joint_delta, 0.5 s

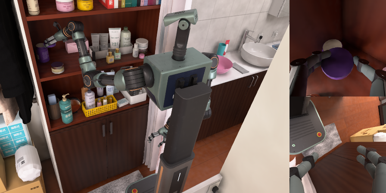R joints -22 -6 67 -137 56 78, 189 -42 745, 0 63 -77, 32 73 60, 84, tips 0 -51 145, 12 49 147, -12 50 147. L joints 57 21 86 -14 -95 106, 688 511 1433, 58 58 -57, 64 -76 -11, 56, tips 0 41 145, 12 -22 145, -12 -42 147. Torso joints 926. Camera -773 709 2120, 67 -43 -61, -48 -87 8

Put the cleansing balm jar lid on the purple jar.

R500500500499500500501t500500500i500501500m500500500 L505507486506511506485t500487499i500500500m500518498
